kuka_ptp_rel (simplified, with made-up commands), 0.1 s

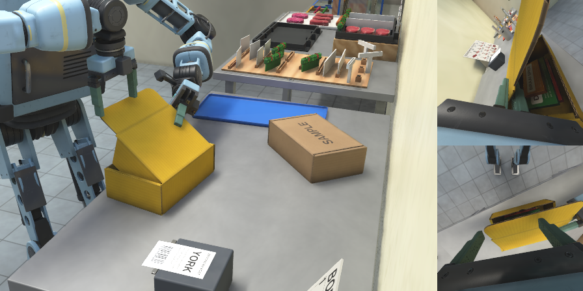R joints 101 22 -89 114 -92 87 -100, 363 -25 224, -2 7 -100, -22 97 7, 110. L joints 29 55 -51 121 -147 11 -49, 412 121 135, 59 -76 -29, -55 -10 -83, 8. Torso joints 488. Base. Camera 1294 -691 659, -60 67 -44, 73 68 2

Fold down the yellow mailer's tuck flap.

R: PTP_REL {A1 0.23, A2 -4.16, A3 -0.43, A4 -1.61, A5 -0.29, A6 0.85, A7 2.59}
L: GRIP(1.3)
